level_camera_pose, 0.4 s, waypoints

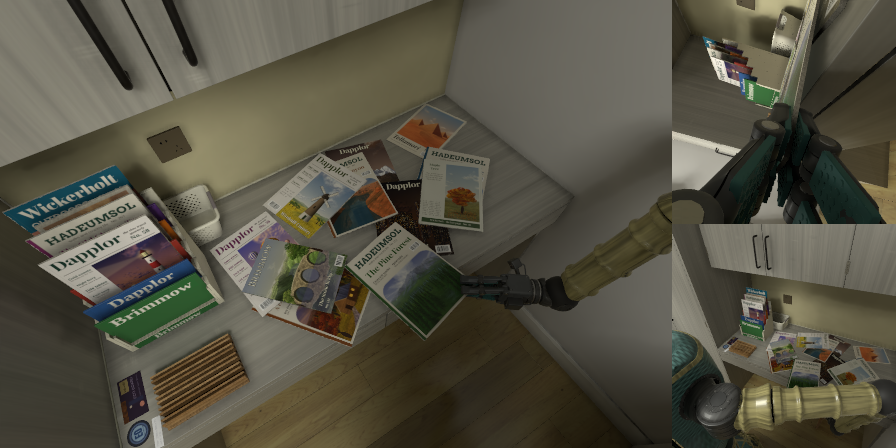R 278 895 389, -99 -1 12, -1 100 0, 3. Base. Camera 909, -6 83 56, 100 7 0
R570724347401499512499600500003 B500500500

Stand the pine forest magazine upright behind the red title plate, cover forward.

R567712343404489524490599505000
